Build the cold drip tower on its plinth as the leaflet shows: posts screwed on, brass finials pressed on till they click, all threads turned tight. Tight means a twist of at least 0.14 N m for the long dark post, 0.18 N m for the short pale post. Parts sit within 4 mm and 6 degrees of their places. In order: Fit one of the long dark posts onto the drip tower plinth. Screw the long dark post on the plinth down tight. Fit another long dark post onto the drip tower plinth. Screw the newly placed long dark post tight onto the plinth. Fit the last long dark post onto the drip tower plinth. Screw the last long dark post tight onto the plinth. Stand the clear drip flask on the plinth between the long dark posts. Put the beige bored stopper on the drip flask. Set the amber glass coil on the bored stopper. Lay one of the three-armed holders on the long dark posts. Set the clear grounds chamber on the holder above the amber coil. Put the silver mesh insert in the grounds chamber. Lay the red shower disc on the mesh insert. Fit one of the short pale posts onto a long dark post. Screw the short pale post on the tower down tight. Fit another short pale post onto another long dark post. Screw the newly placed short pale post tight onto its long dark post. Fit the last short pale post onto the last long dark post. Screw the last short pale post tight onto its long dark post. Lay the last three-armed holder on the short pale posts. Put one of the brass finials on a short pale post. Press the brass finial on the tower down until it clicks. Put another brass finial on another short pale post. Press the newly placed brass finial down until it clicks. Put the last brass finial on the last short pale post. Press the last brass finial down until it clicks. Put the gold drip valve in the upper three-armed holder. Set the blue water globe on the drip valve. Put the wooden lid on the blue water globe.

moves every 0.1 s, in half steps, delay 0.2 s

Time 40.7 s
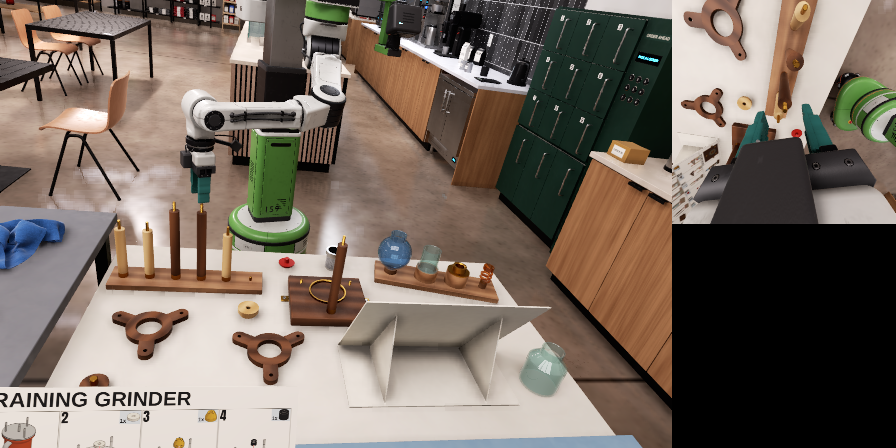C528 R429636518500600500449500586050e502574555

R507524505e508510503
R505540505e505514505
R502552502e499522506
R500558500e495528507
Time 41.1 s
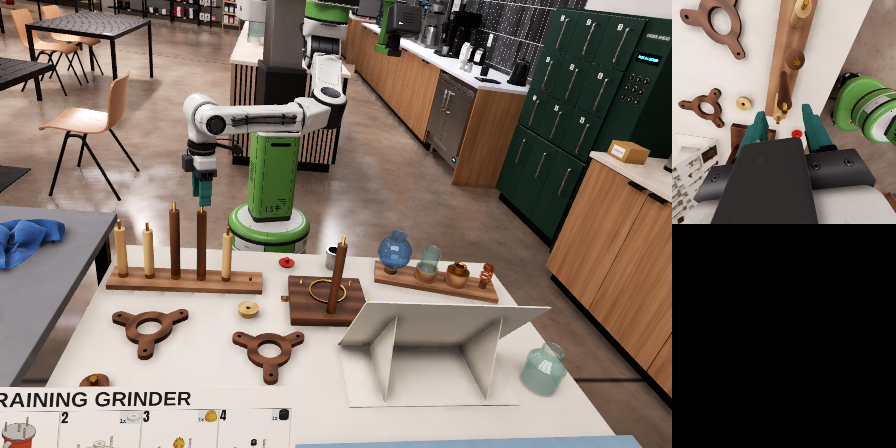C528 R430639518500600500449500586050e503575555

R500558500e494530509
R500556500e492528509
R500552500e492524509
R502538500
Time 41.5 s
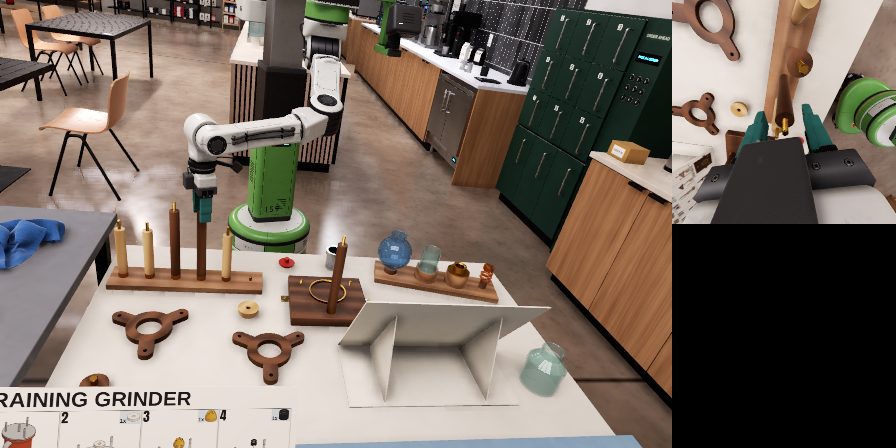C528 R430652518500600500449500586050e502581557

R500522500
R500510500
hold
hold
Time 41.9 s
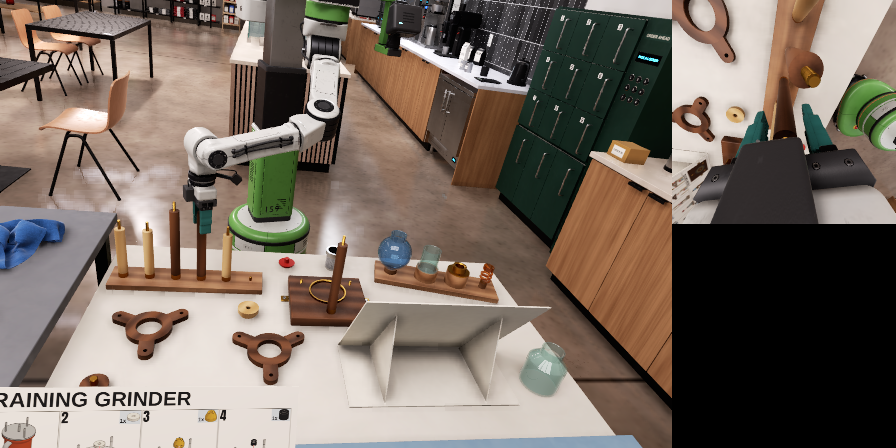C528 R430659518500600500449500586050e501585558

R500498500500500500460
R500498500500500500460
R500500502500500500460
hold
R500500500
R500498500500500500460
R500498500500500500467
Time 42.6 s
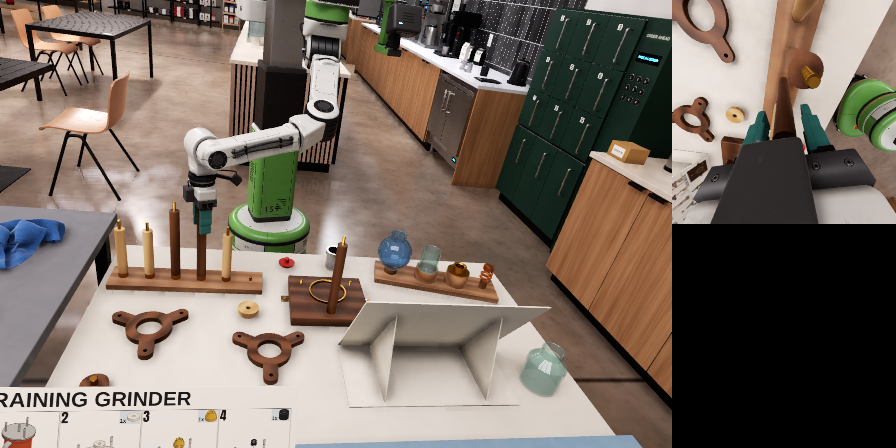C528 R430659518500600500449500586042e501585558

hold
hold
hold
hold
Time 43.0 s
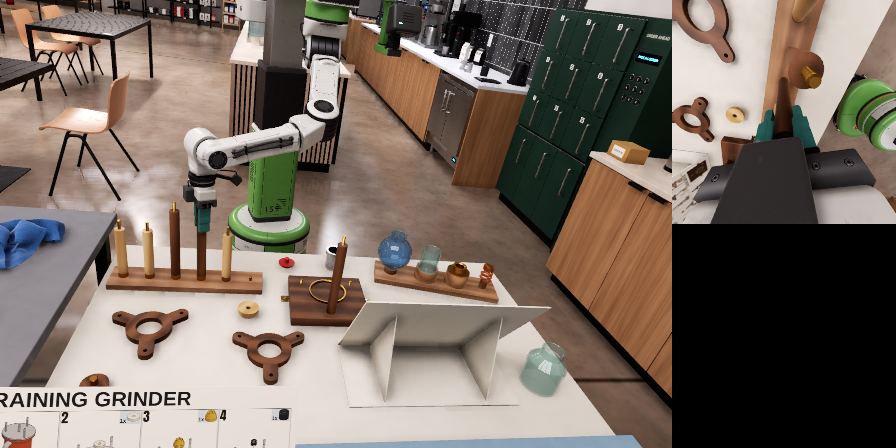C528 R430659518500600500449500586025e501585558

hold
R500484500
R500466500
R501454504500498500500
R506452511500492500500
R521452534500476500500
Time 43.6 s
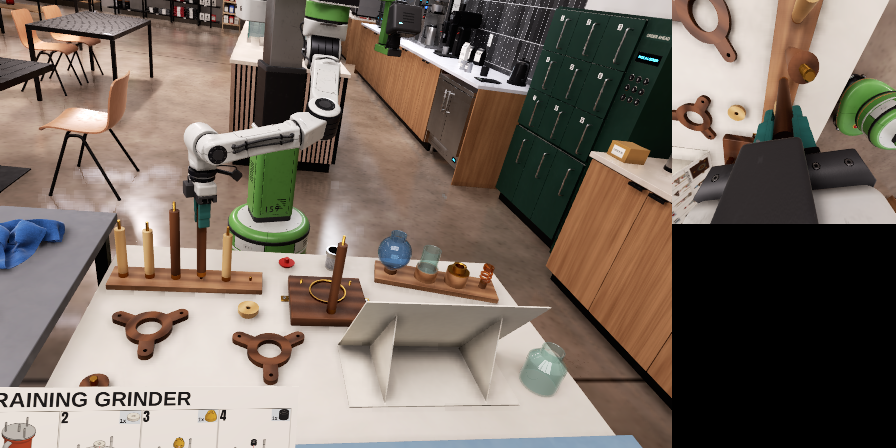C528 R430655518500600500449500586025e501584558

R537458559500458500500e568492507
R552466577500442500500e583502515
R563472585502432500500e589514527
R571478586502424500500e588520534
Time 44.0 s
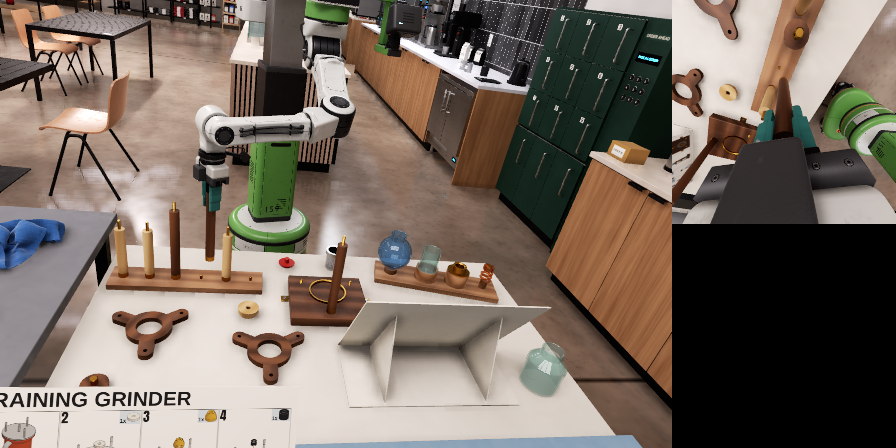C528 R436645527500600499431501572025e510581558

R576480581502420500500e586526542
R583484576502414500500e585530550
R590486569502410500500e586530558
R596490556502406500500e587524565
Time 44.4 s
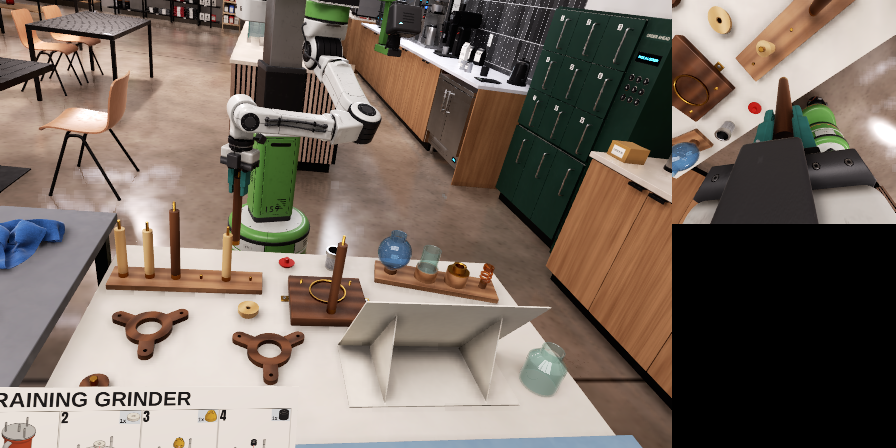C528 R451640544499600499403500524025e529585565

R598492544502404498500e589502563
R602494531502404498500e584498568
R605494517502404500500e584484570
R607498501502404500500e577486573
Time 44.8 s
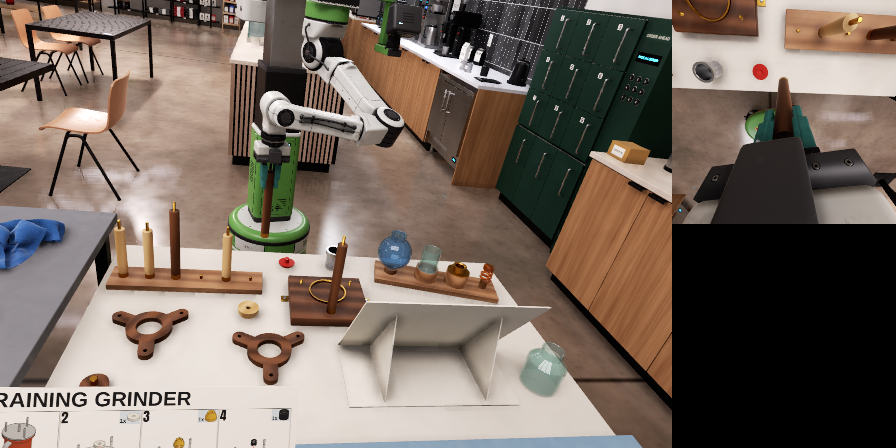C528 R472638555500600499410500457025e548589578

R607500489500404500500e564500577
R605502475500406500500e549512575
R605504464500410500500e534514564
R603508454500416498500e523512548
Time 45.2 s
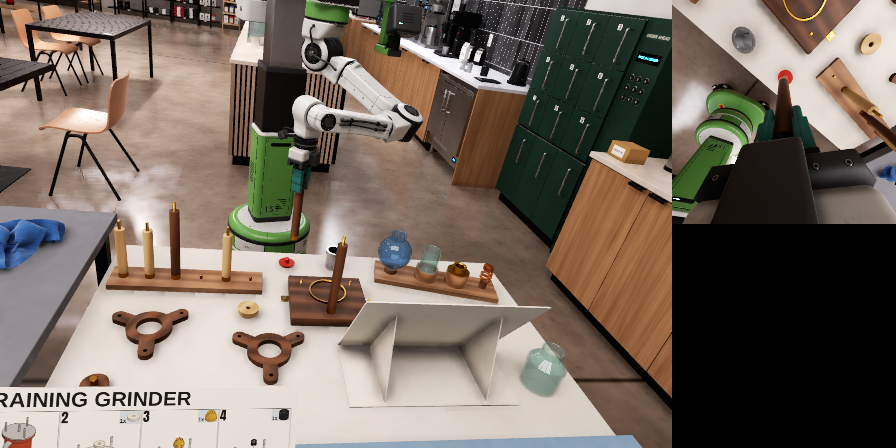C528 R495638555500600500461500408025e565587594

R598512447500422498500e513510532
R589514441500428500500e507508519
R580518442498436500500e501508508
R563520449498448500500e496508499
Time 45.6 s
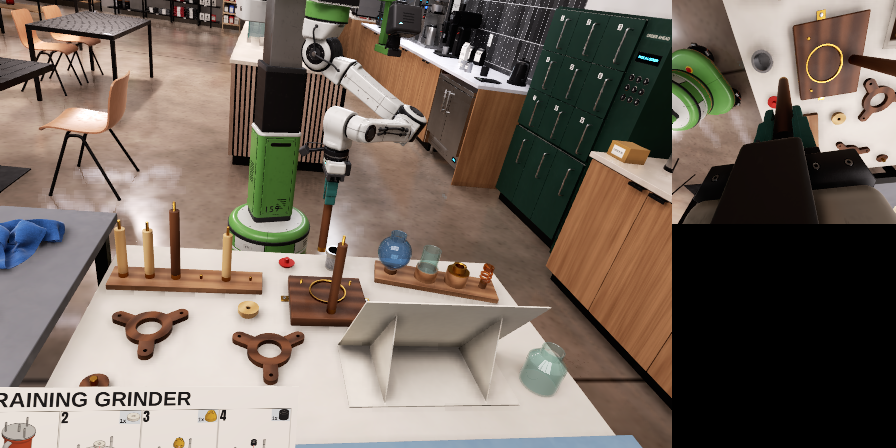C528 R516640544500600501521501402025e570590605

R547522459500462500500
R528522474500478500500
R514520486498490498500
R505510495
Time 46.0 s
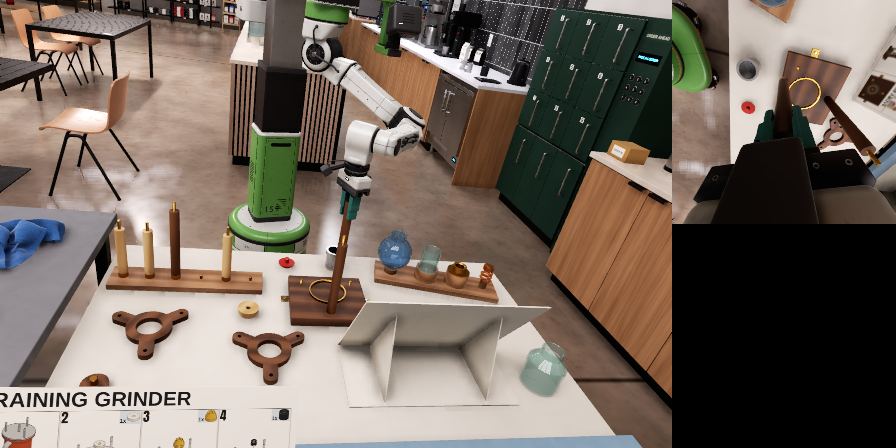C528 R529645534499600501554501416025e570592606

hold
R498498500500500500500
hold
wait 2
R511502496
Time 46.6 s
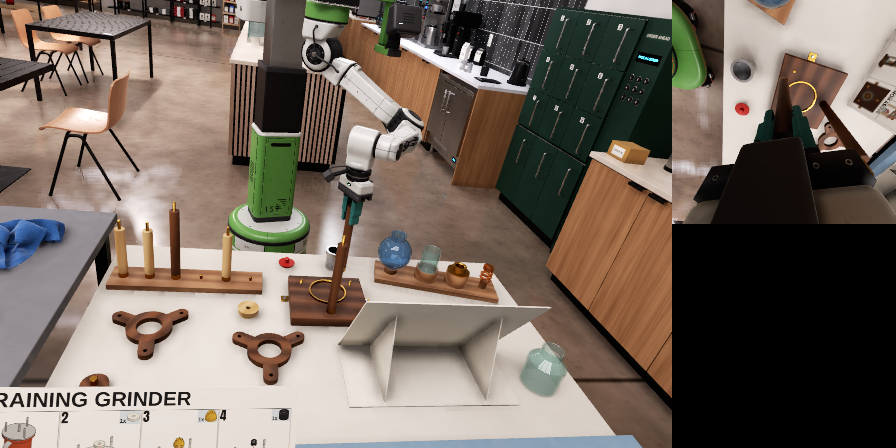C528 R530647533500600500556500417025e569593605

R522506487
R531510481
R534512477
R527516484
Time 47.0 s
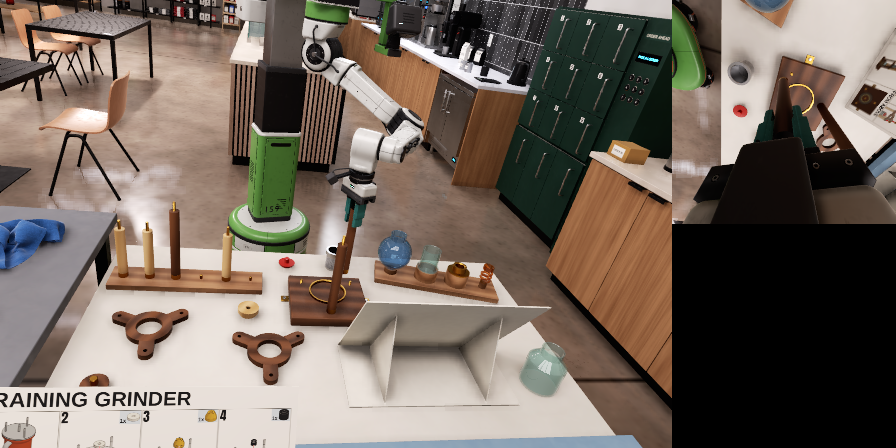C528 R533648531500600500556500417025e569593605

R515518492
R505520497500500502500
R500520498e498504502
R500518500500500500500
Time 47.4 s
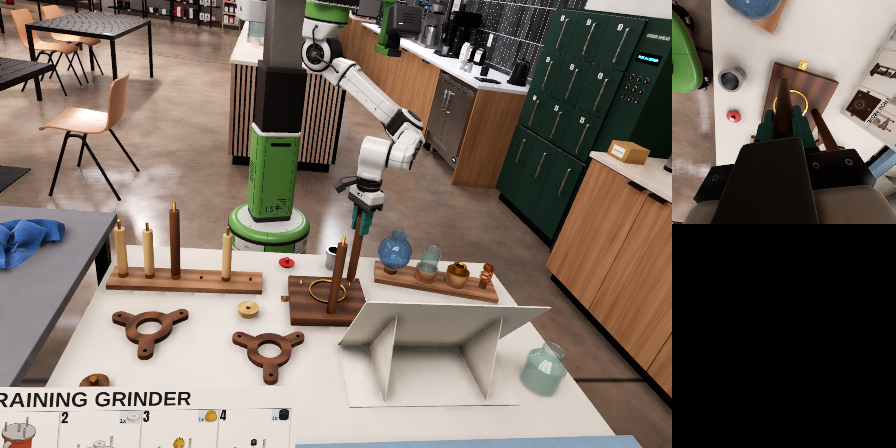C528 R538652528500600500556500417025e569594605

R500514502
R500508502
hold
hold
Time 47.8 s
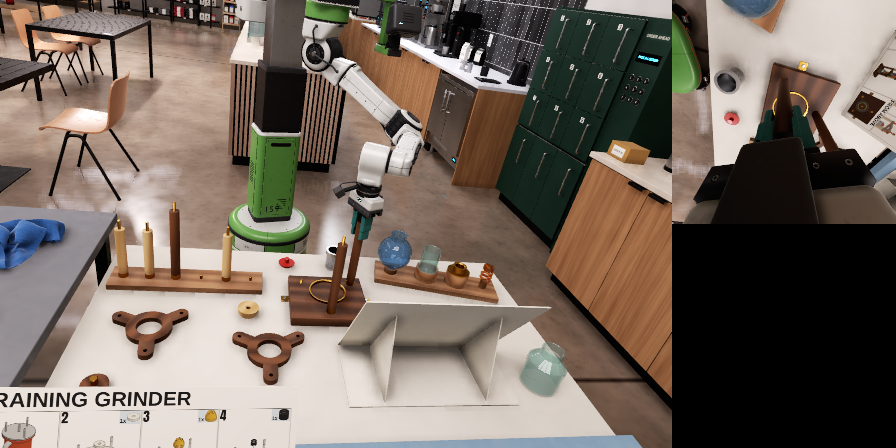C528 R538655528500600500556500417025e568594605

R498504502500546500500
R498504502500592500500e509478493
R500504500500610500500
R500504500500612500500
R500504500500612500500e509474493
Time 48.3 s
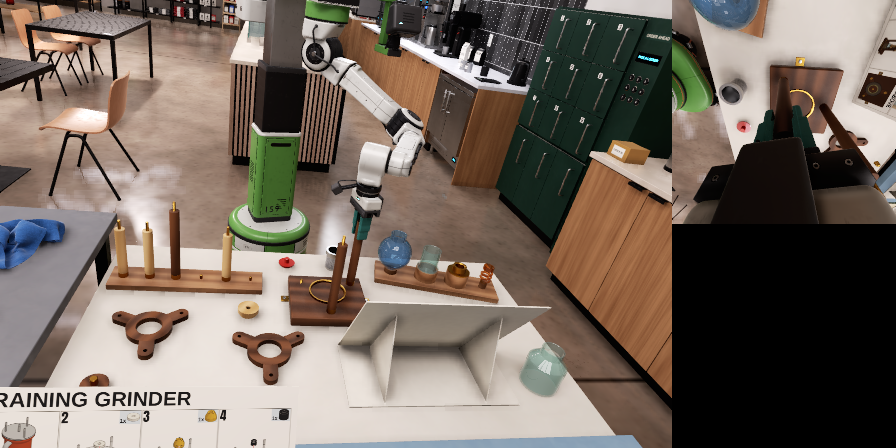C528 R538655528500600500527500404025e569592604

R500504500500612500500
R500504500500612500500
R500504500500612498500e506476491
R498504500500612500500
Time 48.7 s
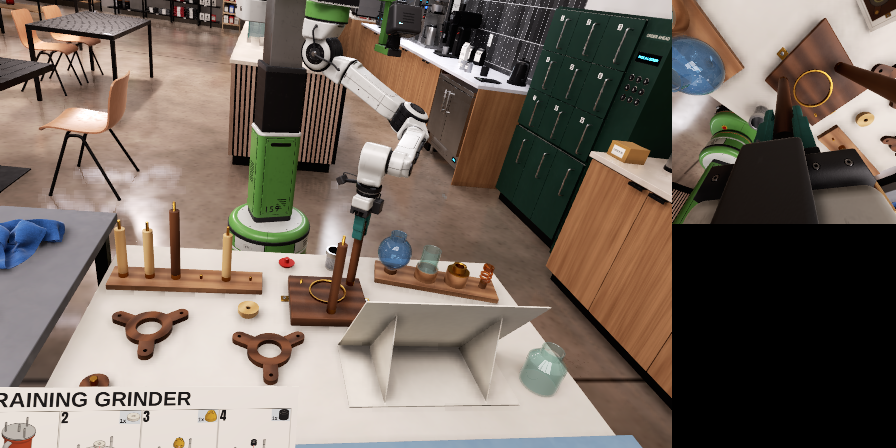C528 R538655528500600500448500415025e571587603

R498504500500612500500e505478493
R498504500498612500500
R498504500498612500500
R498504498498614500500e503480494
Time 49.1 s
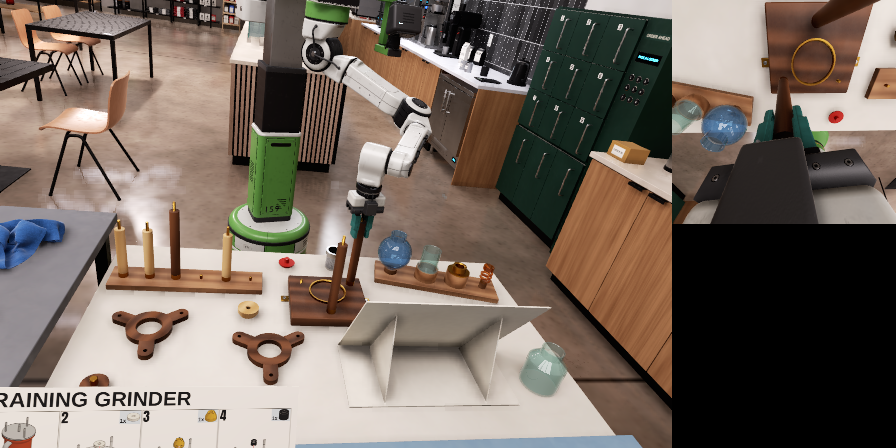C528 R538655528500600501402500480025e572582602

R498504498498614500500
R498504500498612500500
R498504500498612500500e503484494
R498504500498614500500
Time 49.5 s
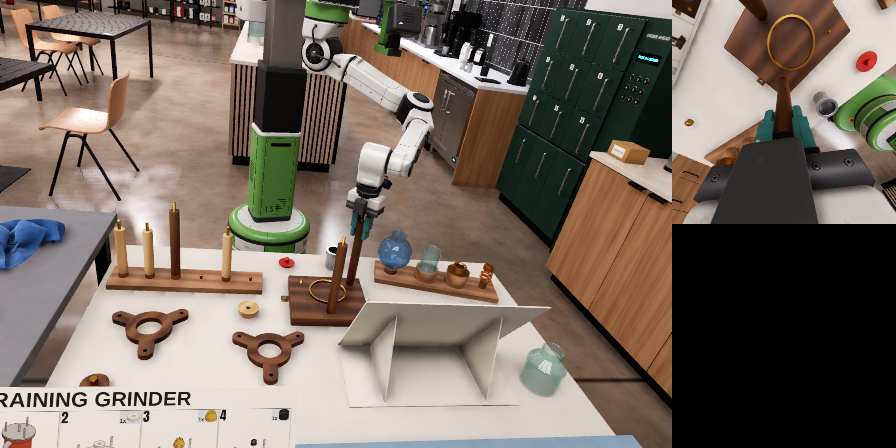C528 R538655528500600501419500558025e573578600

R496504499498614500500
R496504499500612500500e501488496
R496504499500612500500
R496504499498612500500e501488496
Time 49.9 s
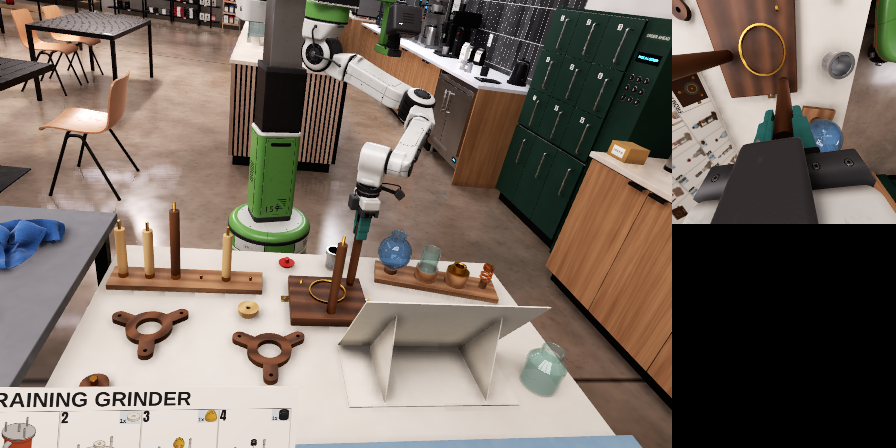C528 R538655528500600500488500599025e573575600

R496504501498612500500
R496504501500614500500e499490494
R496504501500606500510
R496504501500568500500
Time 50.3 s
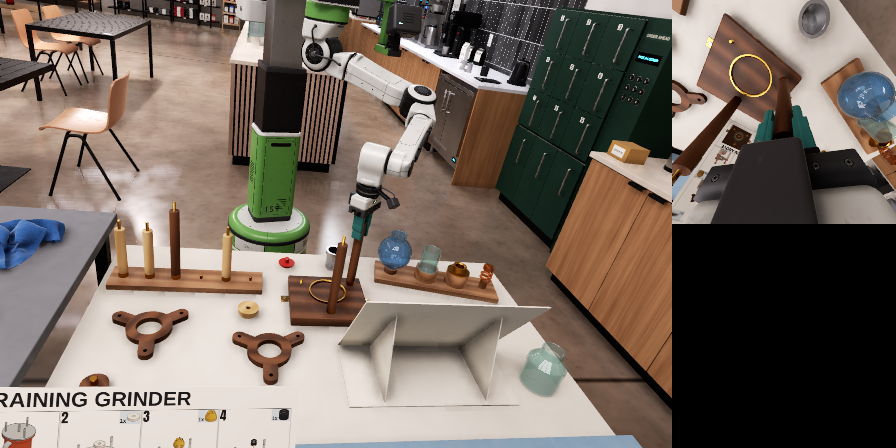C528 R538655528500600500564500577025e574572599

hold
R498504502
hold
hold
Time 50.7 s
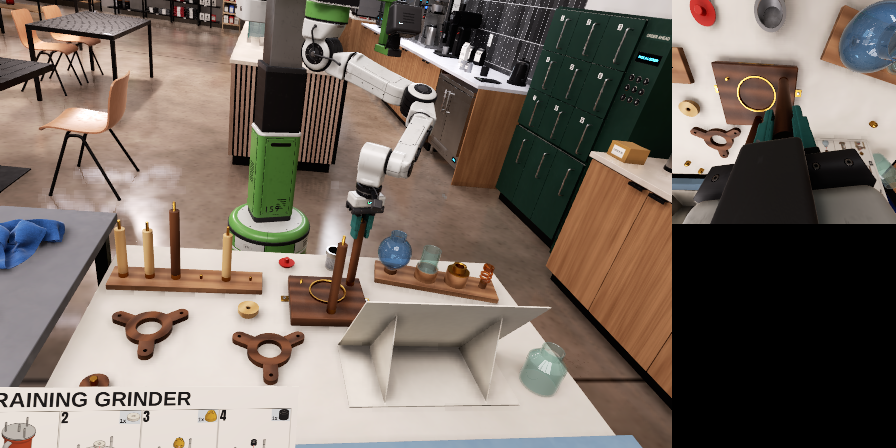C528 R538656528500600500593500536028e573571598

R500500500500492500500
R500500500500454500500e500500500
R500498500500414500500
R500498500500394500500e501508506
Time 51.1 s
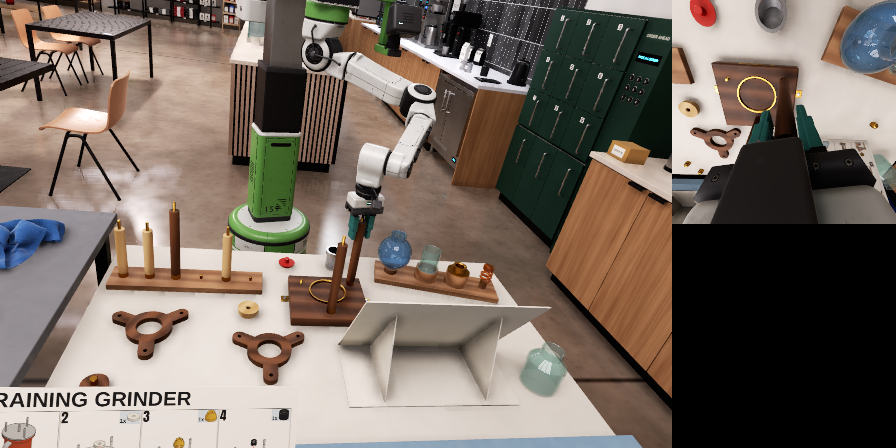C528 R538656528500600500592500538035e573572598

R500500500500388500500
R498500500500388500500e499510504
R498500500500388500500
R500498500500388500500e499510504
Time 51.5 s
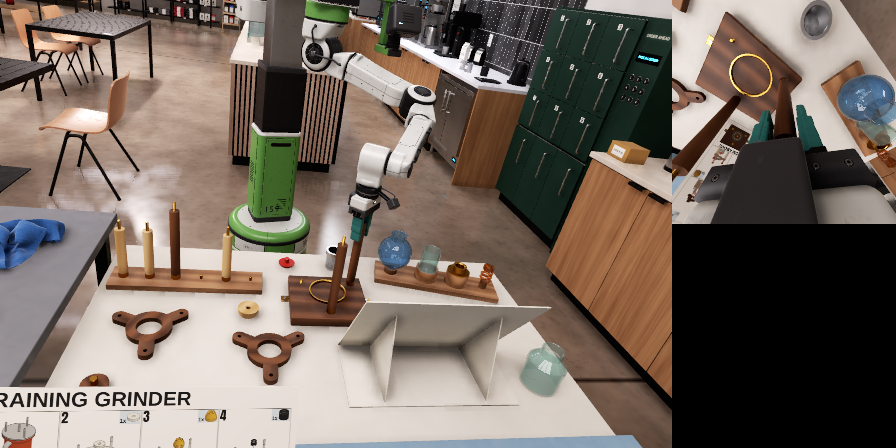C528 R538656528500600500544500590035e573574599

R500498502500388500500
R500498502500390500500
R500500500500390500500e497514504
R500500500500388500500
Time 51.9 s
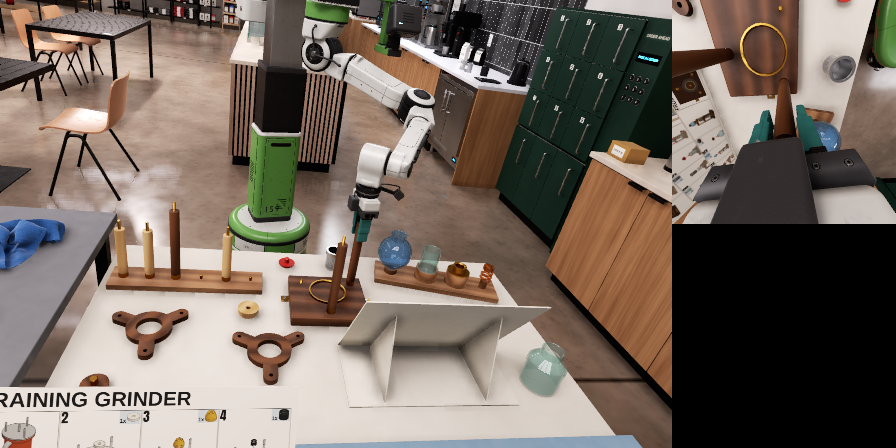C528 R538656528500600500464500593035e573576600

R500500500500388500500e498512502
R500500500500388500500
R500498500500388500500
R500498500500388500500e495518505
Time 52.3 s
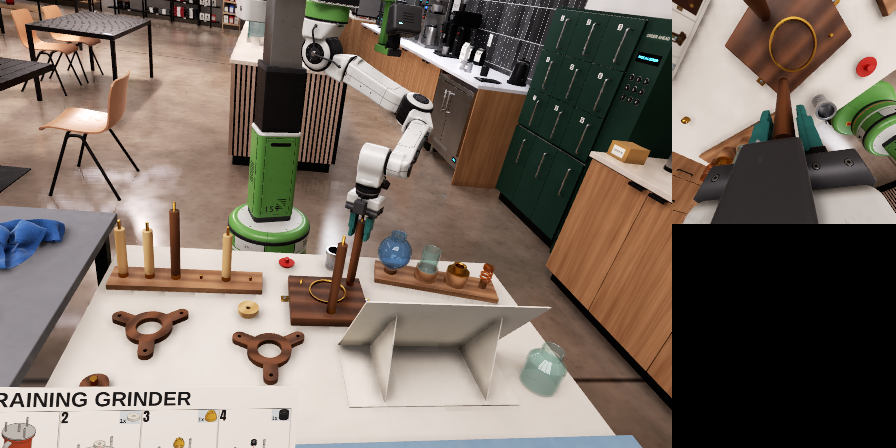C528 R538656528500600500407500536035e573579601

R500500502502390500500
R500500500500390500500
R500500500500388500500e495520505
R500498500500388500500
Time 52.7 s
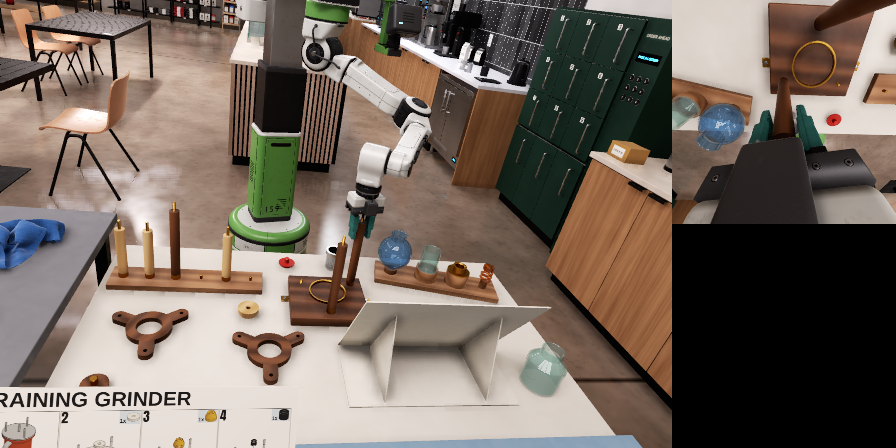C528 R538656528500600500410500456035e572584602

R500498500500388500500
R498500502500388500500e493524507
R500500500500388500500
R500500500500390500500e491524507
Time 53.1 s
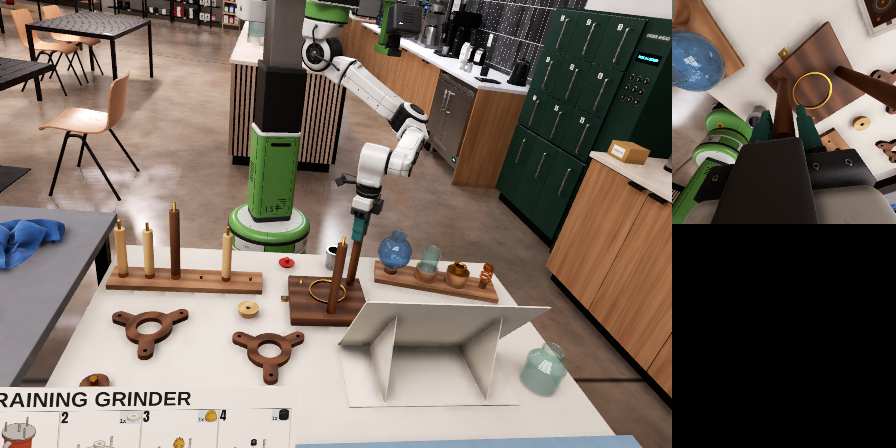C528 R538656528500600500472500404035e570589603

R500500500500396500500
R500498500500434500500
hold
hold
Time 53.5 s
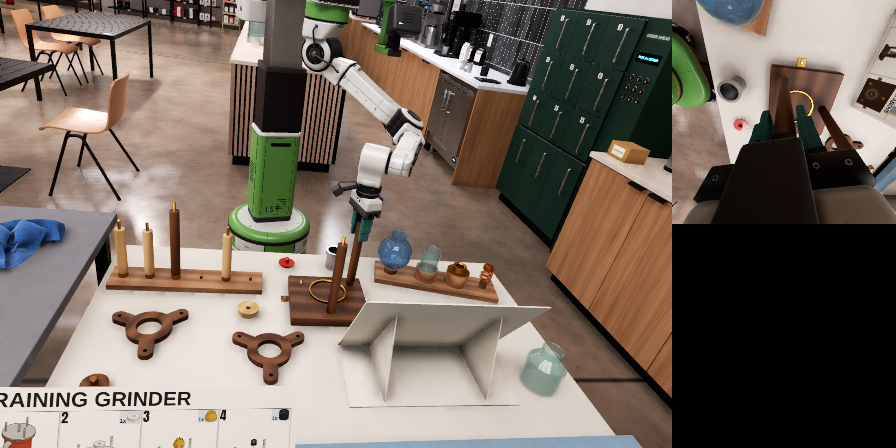C528 R538656528500600500550501413035e568594605

R500500502500500500465
hold
hold
hold
hold
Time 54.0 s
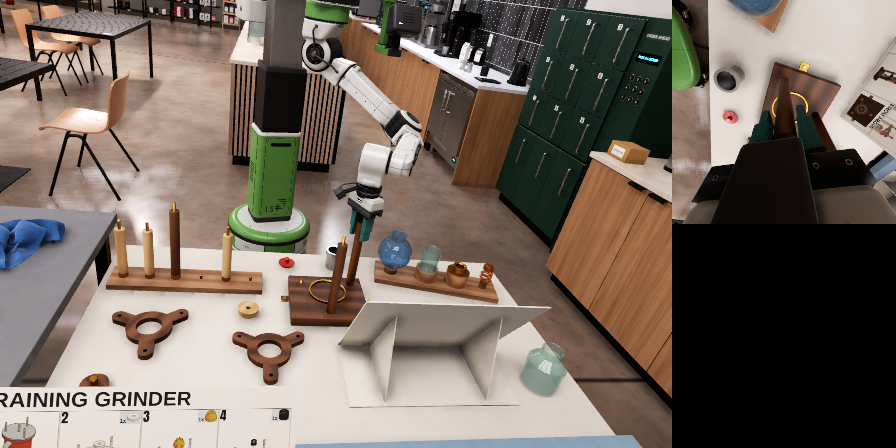C528 R538656528499600500559501419035e568595605

hold
hold
hold
R498500500500546500500e507484495
R498500500500592500500
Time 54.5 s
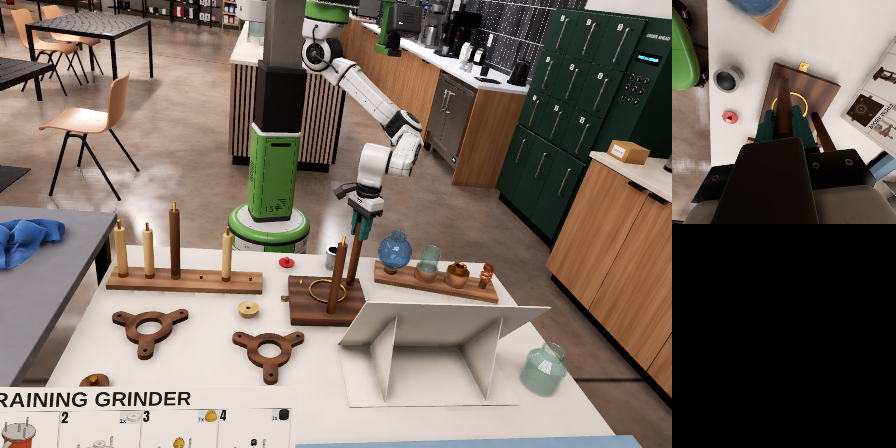C528 R538656528500600500559500419025e568595605

R498500500500610500500e511472494
R500500500500612500500
R500500500500612500500e509472491
R500500500500612498500
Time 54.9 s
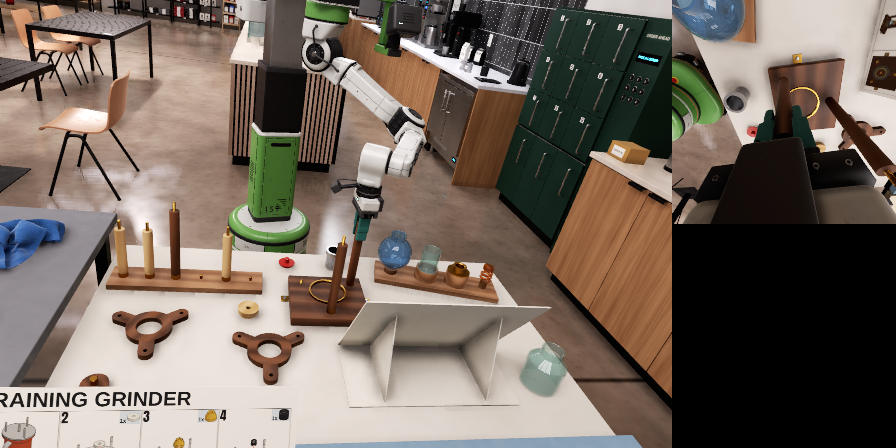C528 R538656528499600500509500400025e570591604

R498500500500612498500
R498500500498612498500e505476493
R498500500498612500500
R500500500498612500500
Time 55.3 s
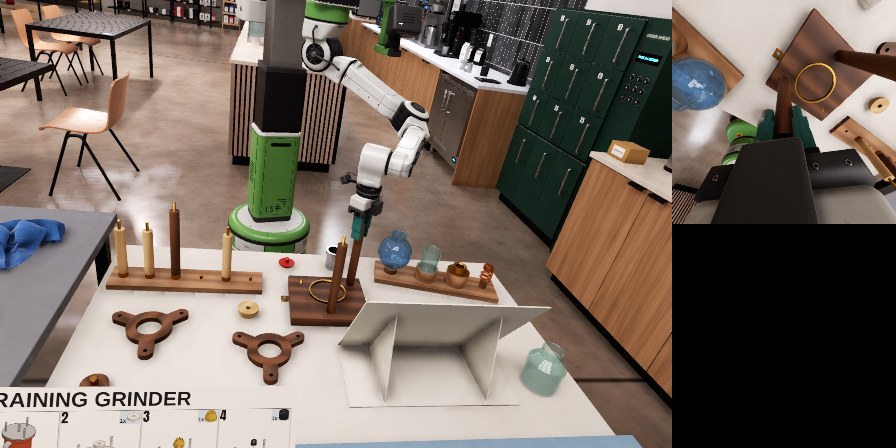C528 R538656528500600501433500426025e571586603

R498500500498612500500e505478493
R498500500498612500500
R498500500498612500500
R498500500498612500500e503482494
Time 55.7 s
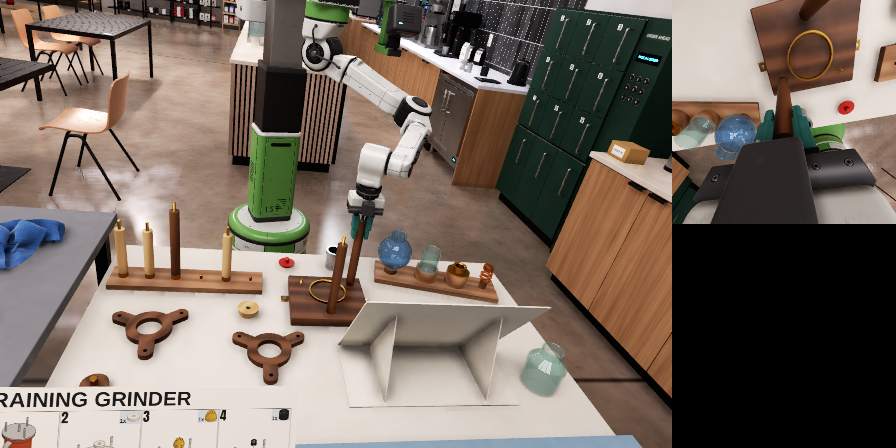C528 R538656528500600501400500500025e572581601

R498500500498610500500
R498500500498610500500
R498500500498612500500e503486496
R498500500500612500500
